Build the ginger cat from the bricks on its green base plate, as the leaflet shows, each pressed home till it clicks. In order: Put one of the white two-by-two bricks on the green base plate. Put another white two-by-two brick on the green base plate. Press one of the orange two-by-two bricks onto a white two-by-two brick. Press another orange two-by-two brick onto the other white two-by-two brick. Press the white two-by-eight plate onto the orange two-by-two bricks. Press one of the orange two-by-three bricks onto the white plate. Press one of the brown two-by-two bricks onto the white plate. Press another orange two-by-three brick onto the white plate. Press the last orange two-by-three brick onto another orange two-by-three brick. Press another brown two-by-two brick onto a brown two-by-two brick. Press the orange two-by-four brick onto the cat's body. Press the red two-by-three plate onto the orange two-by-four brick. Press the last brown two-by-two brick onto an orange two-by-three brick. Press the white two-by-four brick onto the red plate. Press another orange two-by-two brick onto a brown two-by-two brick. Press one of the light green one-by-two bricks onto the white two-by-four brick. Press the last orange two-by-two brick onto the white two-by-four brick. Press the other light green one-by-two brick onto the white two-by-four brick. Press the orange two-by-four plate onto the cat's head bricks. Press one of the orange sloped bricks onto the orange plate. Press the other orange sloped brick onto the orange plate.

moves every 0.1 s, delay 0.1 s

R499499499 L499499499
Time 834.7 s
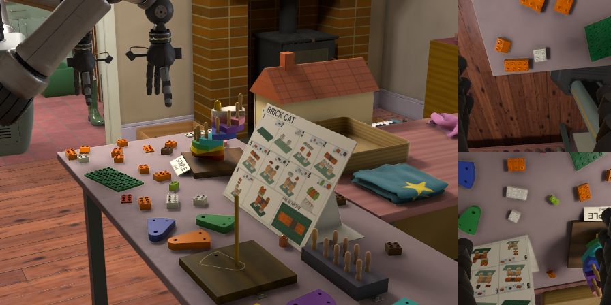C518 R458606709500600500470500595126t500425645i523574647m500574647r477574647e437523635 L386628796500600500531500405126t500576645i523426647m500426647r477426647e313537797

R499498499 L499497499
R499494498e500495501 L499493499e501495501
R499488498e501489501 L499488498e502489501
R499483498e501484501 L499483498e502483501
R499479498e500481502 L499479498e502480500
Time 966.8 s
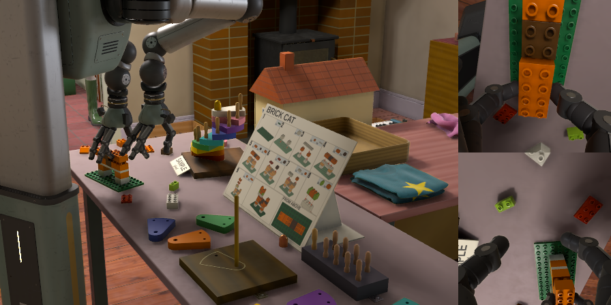C518 R451650719500600500426500433053t500464645i523602629m500535646r477602629e515544713 L419660739496600495573506568025t500522644i523422645m500480645r477420645e377554789

L500502499
L500502499
hold
hold
L499506499
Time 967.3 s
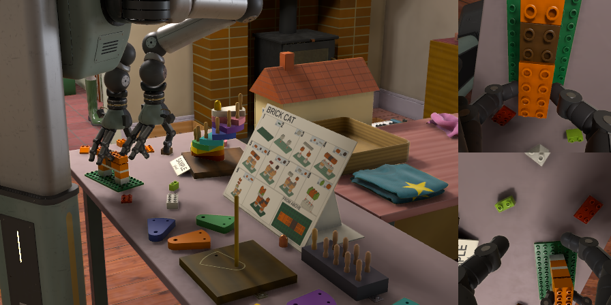C518 R450650719500600500426500433053t500464645i523602629m500535646r477602629e515544713 L419662739496600495573506568025t500522644i523422645m500480645r477420645e377555789

L499511499
L499514500
L499517499
L499515499500500500500
hold
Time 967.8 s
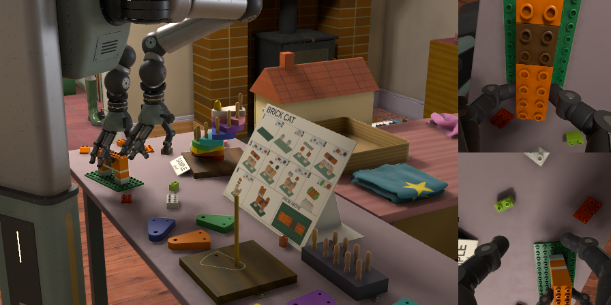C518 R450650719500600500426500433053t500464645i523602629m500535646r477602629e515544713 L419663740497600496574505568024t500520642i523422645m500478644r477420645e376556789

hold
Rt500499500
Rt500494502m500506502
Rt500481503m500519503
Rt500472503m500528502
Rt500469499m500530499
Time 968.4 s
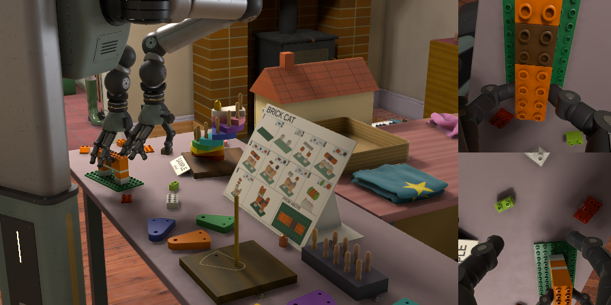C518 R450651719500600500426500433074t500454648i523602629m500546649r477602629e515544712 L419664740497600496574505567024t500519642i523422645m500477644r477420645e376556789

Rm500522497
Rt500487497
Rt500490497
Rt500494498m500502499
Rt500499499m500499500 L498512498t500484494m500530489
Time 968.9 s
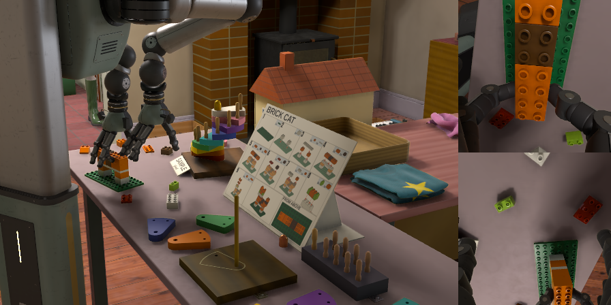C518 R450650719500600500426500433126t500426646i523602629m500573647r477602629e515544712 L419664740497600496574505567024t500519642i523422645m500477644r477420645e376556789

R500498500500501500500t500505500m500495500 L498508499t500494498m500511498
R500495500500502500500t500508500m500492500 L499505499t500501500m500501501
R499490499500503500500t500510500m500490500 L499503499m500500501
R499484499500504500500t500510499m500490499 L499500499t500501500
R499476499500504500500t500508499m500490499e501481500 Lm500501499
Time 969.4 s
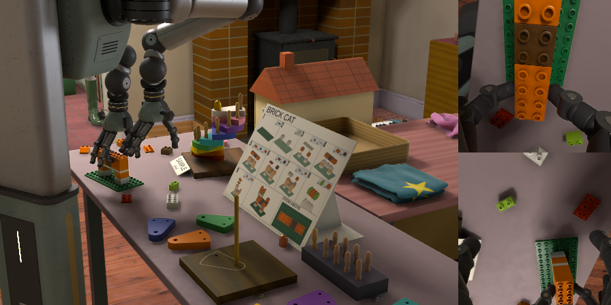C518 R451648719500600500424500435114t500433646i523602629m500565647r477602629e515543712 L419663740497600495574506568028t500521642i523422645m500475645r477420645e376556789

R499469499500505500500t500507500m500490500e501475501 Lt500503500m500499499e500499500
R498462500500506500500t500506500m500489500 L499499499t500510501i500492496m500493500r500493496
R497456500500506500500t500506500m500489500e499465498 L499496499t500516502i500486492m500489501r500488493
R496452500500506499500t500507500m500488495e495450499 L500490501i500484491m500491502r500487492
R495451501499506500500t500508500m500488491e495448494 L501484503500499500500t500508502i500487491m500496502r500488492
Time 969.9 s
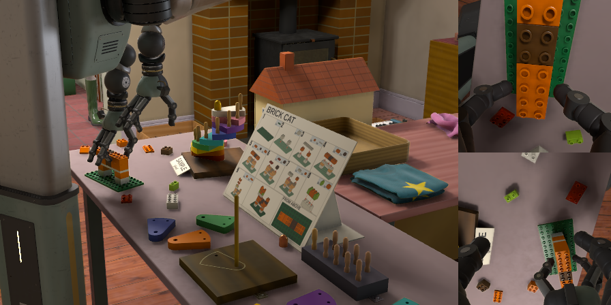C518 R450627720500600500418500443085t500444645i523602629m500547646r477602629e516528712 L419662740497600495573506568046t500531644i523413640m500467645r477412640e376555789

R491451502499506500500t500509500m500489487 L503480509500497500500t500503501i500489491m500499501r500490493
R487455503500505500500t500509497m500490488 L507478517500495500500i500495496r500492493
R481466504500505500500t500509494m500497493 L512480527500494500500i500492493
R476479505500506500500t500509491m500497497 L515486536500493500500r500496496
R473497503500506500500t500509488 L518493543500493501500i500496496
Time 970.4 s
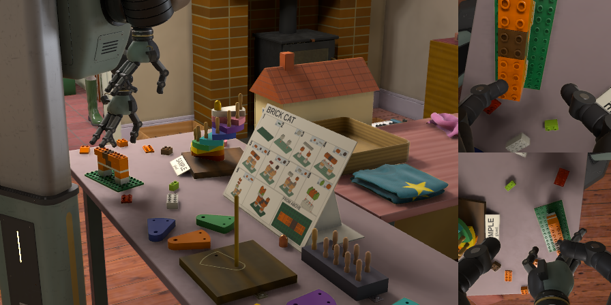C518 R443605721500600500412500453057t500456642i523602629m500531631r477602629e511506710 L423652750497600495568506573054t500537645i523400632m500465647r477403634e373547791

R472515498500506500500t500510488 L520498547500493500500i500497497e500491501
R476530491500506500500t500506497m500496499 L521504549500493500500i500497497e503494500
R483538484500505500500t500505503i500496503m500488496r500496504 L521507549500493500500i500497498
R489543478500505500500t500497502i500501500m500501500r500501500e482533519 L522510548500493500500
R494544476500506500500t500500497m500504501e485535515 L521512546501494500500r500495495
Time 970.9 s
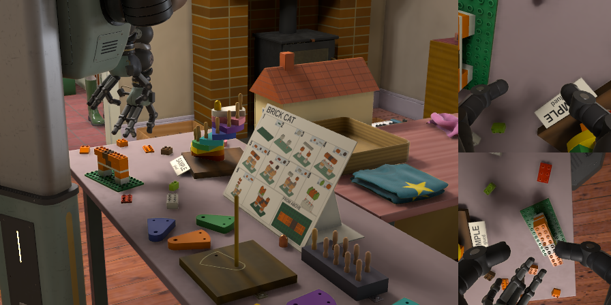C518 R430618718500600500407500463038t500468633i523600631m500524629r477601630e497514723 L434653777497600494557507582054t500537645i523399631m500465647r477403634e373544792

R497546476500506500500t500501496r500501499e489538512 L520515546501494500500
R499547479501506500500r500501499e493543508 L520517545500493500500
R500548484501505500500m500501500 L519520542500492500500
R500549487500505500500t500500499r500502498e501551498 L516522537501493500500
R500550490500506500500 L513522529501493500500
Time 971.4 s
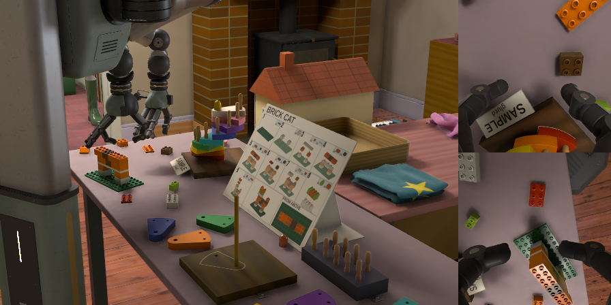C518 R429644708500600500404500473044t500468630i523602629m500530631r477601631e490536729 L445663802497600493546508588054t500537645i523398629m500465647r477402633e386549787

R500549492501506500500 L509521521501494500500
R500546494501505501500 L505517513501495500500
R500542496500505501500 L502513506501496500500
R500536497500505500500e506531487 L501507502
R499529498501505500500e508531484 L500504500
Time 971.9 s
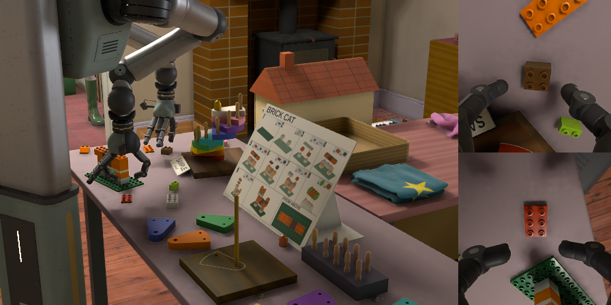C518 R429670705500600499401500484044t500468629i523602629m500530631r477601631e490560725 L449673811497600493538507592054t500537645i523398629m500465647r477402633e399560777

R499521499501504500500e510526484
R500515499500503500500e508519487 L499500498500499500500
R500508498 L498500498
R499504499
hold
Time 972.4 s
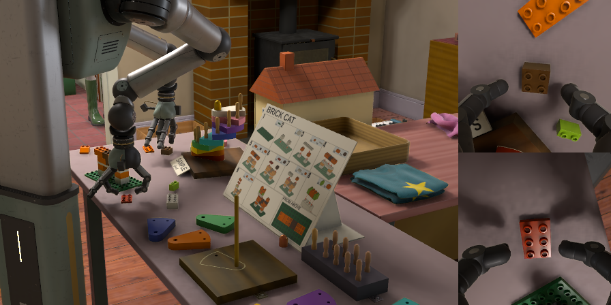C518 R429679704500600500401500489044t500468629i523602629m500530631r477601631e493572718 L449674811497600493537507593054t500537645i523398629m500465647r477402633e401562776

R499501499
hold
hold
R500499499500501500500
hold
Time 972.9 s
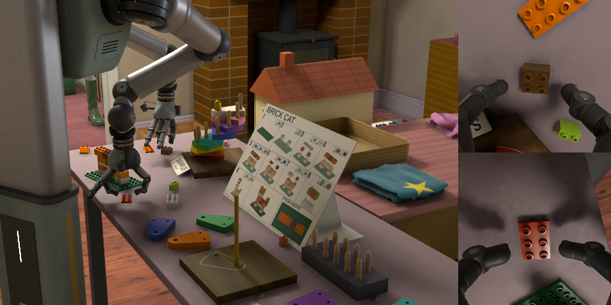C518 R429679704500600500401500489044t500468629i523602629m500530631r477601631e493572718 L449674811497600493537507593054t500537645i523398629m500465647r477402633e401562776

hold
hold
hold
L499498498
L499498497
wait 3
R499504501500499500500t500505500m500497500r500502498
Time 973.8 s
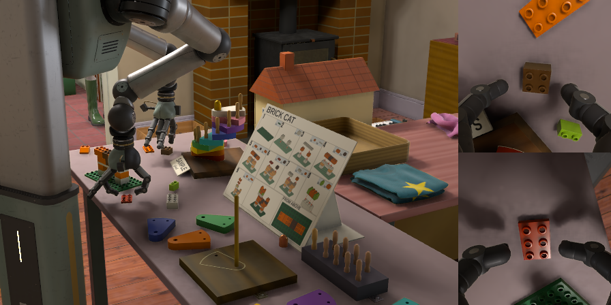C518 R429679704500600500400500490044t500468629i523602629m500530631r477601631e493572718 L449674811497600493537507593054t500537645i523398629m500465647r477402633e400561776

R498509503t500507500m500495500e503509493
R498509502501499500500t500506500m500495500e505513490
R500507499t500504500m500495500e505511491
R500505499t500503500m500495500
R499502499500500500500m500495500
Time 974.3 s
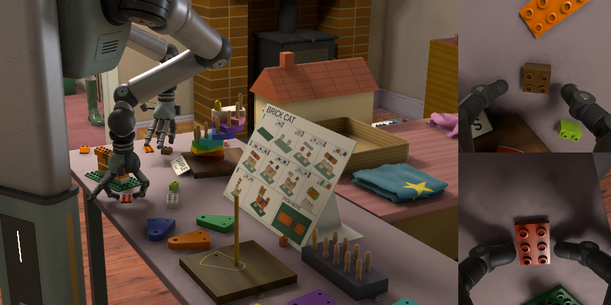C518 R429683705500600500401500489033t500474629i523602629m500525630r477600631e494577715 L449674810497600493537507593054t500537645i523398629m500465647r477402633e400561776

R499500499t500503500m500495500
Rt500501500m500495500
Rt500500499i500499501m500498499r500502498
Rt500501498i500495504m500497498r500499501
Ri500494505r500497503
Rt500503499i500494505m500496499r500496503
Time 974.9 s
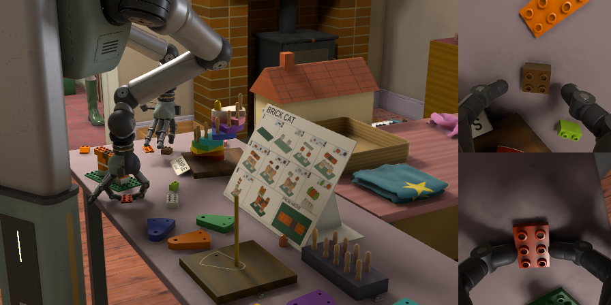C518 R429684705500600500401500489027t500475629i523600631m500520630r477599632e494577714 L449674811497600493537507593054t500537645i523398629m500465647r477402633e400561776

R500498499i500494505r500496503
R500496499i500493505r500497503
R500492500500499500500i500493505m500496499r500495503
R499487501500497500500t500503499r500497502
R498481504500494500500i500496503m500496498r500499500
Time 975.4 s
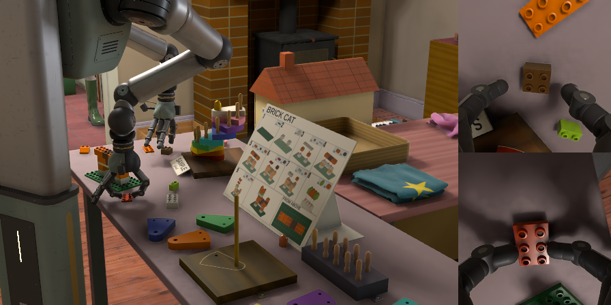C518 R429681705500600500401500487025t500476629i523590639m500519630r477592638e494577715 L449674810497600493537507593054t500537645i523398629m500465647r477402633e400561776

R497476507500491500500t500503499
R495471513500489500500i500499501
R493468519500488500500i500500499
R492468525500487500500e492464519
R490468531500487500500e489462519
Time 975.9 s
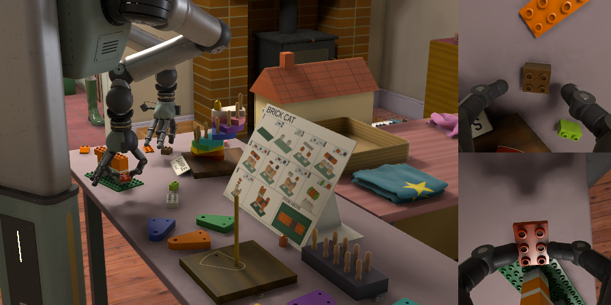C518 R426667713500600500405500469025t500476629i523587640m500519630r477588640e493567721 L449674811497600493537507593054t500537645i523398629m500465647r477402633e400561776

R489470535500487500500i500499500m500496499
R489475535500487499500
R489483533500486500500
R490490530500487500500 L499498498
R493499523500488500500
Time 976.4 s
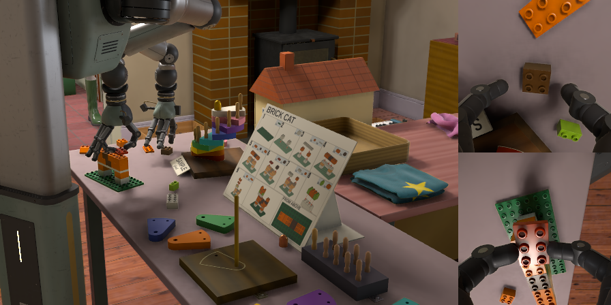C518 R421654732500600500416500445025t500476629i523586640m500519631r477588640e487551728 L449674811497600493537507593054t500537645i523398629m500465647r477402633e400561776

R495506515500489500500
R497509508501492500500
R499508504501496500500e500509498
R500505500500498500500
R500503498
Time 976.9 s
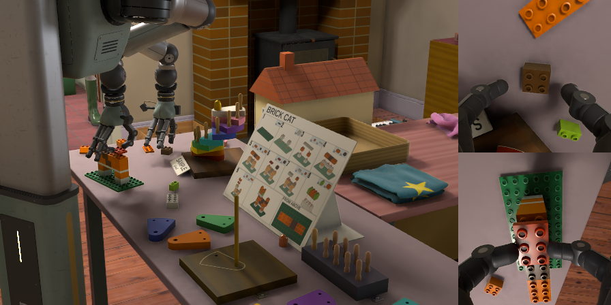C518 R419656738500600500425500434025t500476629i523586640m500519631r477588640e483551730 L449674811497600493537507593054t500537645i523398629m500465647r477402633e400561776

hold
R500500499
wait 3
R500501498500499501500
R500503498500499502500
R500503498
